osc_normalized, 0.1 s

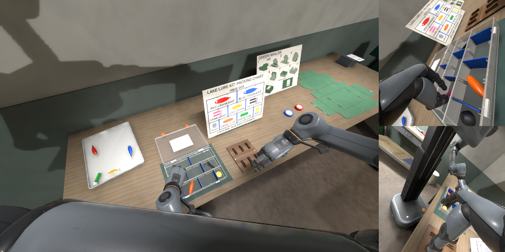R 376 -300 155, -6 5 -100, -50 86 7, 96, tips 17 -13 122, 29 105 124, 6 107 125, -13 40 66. L 304 82 40, 20 19 -96, -97 17 -17, 3, tips 17 -32 124, 25 -60 125, 6 -44 75, -13 -41 67. Base. Head 6 54. Camera 123 7 729, 58 6 -81, 10 -99 0

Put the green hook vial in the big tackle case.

[0.000, 0.000, 0.000, 0.000, 0.000, 0.000, -1.00, 0.000, 0.000, 0.000, 0.000, 0.000, 0.000, 0.000, 0.000, 0.000, 0.000, 0.000, 0.000, 0.000, -0.001, 0.037, 0.000, 0.000, 0.000, 0.94, 0.000, 0.000, 0.000, 0.000, 0.000, 0.000, 0.000, 0.000, 0.000, 0.000, 0.000, 0.000, 0.000, 0.000, 0.000, 0.000, 0.000]
